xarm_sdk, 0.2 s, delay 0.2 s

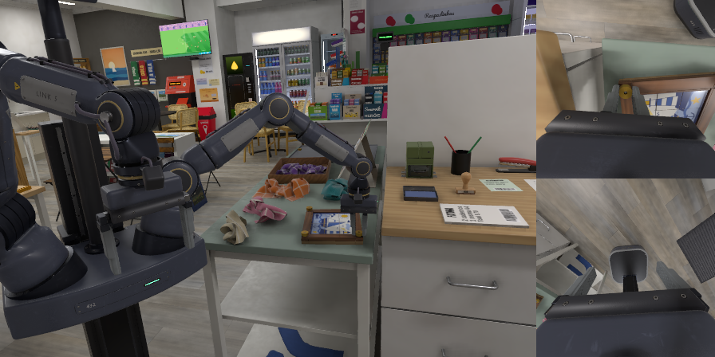R 445 5 306, 0 0 -100, 0 -100 0, 110. L 253 716 43, 0 0 -100, -82 -57 0, 22. Base. Camera 1002 -148 576, -79 55 -28, 59 81 -8
right.set_servo_cartesian([445.3, 5.0, 306.0, 179.9, 0.1, 0.0])
right.set_gripper_position(850)
left.set_servo_cartesian([253.5, 716.0, 43.1, 179.9, 0.0, -55.5])
left.set_gripper_position(173)
base.move(0.0, 0.0, 0.0)

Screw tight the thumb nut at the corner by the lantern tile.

right.set_servo_cartesian([445.3, 4.8, 305.9, 179.9, 0.1, 0.0])
left.set_servo_cartesian([253.3, 716.0, 43.9, 179.8, -0.1, -92.4])
left.set_gripper_position(126)
base.move(-0.2, 0.0, 0.0)
